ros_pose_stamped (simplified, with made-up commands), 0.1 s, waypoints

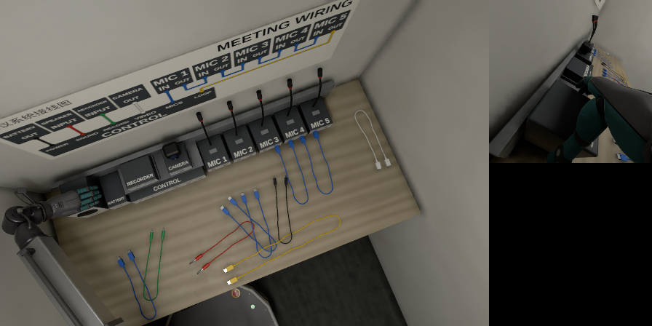R 833 145 145, 20 -2 -98, -8 -100 0, 93, tips 14 -23 116, 22 120 108, 4 118 114, -12 124 107, -29 116 87. Base. Camera 479 -358 1404, 17 -7 -98, -42 -91 0
pose: {position: {x: 0.8330, y: 0.1454, z: 0.1451}, orientation: {x: 0.994, y: -0.040, z: 0.101, w: 0.004}}
gripper: {position: 0.0931}
thumb: {thumb_x: 0.0141, thumb_y: -0.0227, thumb_z: 0.1162}
index: {index_x: 0.0217, index_y: 0.1203, index_z: 0.1079}
middle: {middle_x: 0.0038, middle_y: 0.1184, middle_z: 0.1141}
ring: {ring_x: -0.0122, ring_y: 0.1239, ring_z: 0.1070}
little: {little_x: -0.0290, little_y: 0.1159, little_z: 0.0869}
base: {forward: 0.0000, left: 0.0000, turn_left: 0.000}

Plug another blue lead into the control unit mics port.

pose: {position: {x: 0.8252, y: 0.1472, z: 0.1608}, orientation: {x: 0.994, y: -0.040, z: 0.101, w: 0.004}}
thumb: {thumb_x: 0.0153, thumb_y: -0.0231, thumb_z: 0.1150}
index: {index_x: 0.0217, index_y: 0.1166, index_z: 0.1103}
ring: {ring_x: -0.0121, ring_y: 0.1198, ring_z: 0.1098}
little: {little_x: -0.0290, little_y: 0.1138, little_z: 0.0889}
base: {forward: 0.0002, left: 0.0005, turn_left: 0.000}
